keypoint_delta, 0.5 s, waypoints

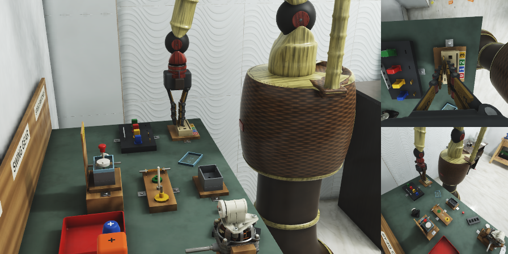R -47 550 1401, 0 100 0, 98 0 20, 9. Camera 605, 0 38 92, 100 0 0

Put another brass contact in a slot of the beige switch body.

R498488499496500499505500501
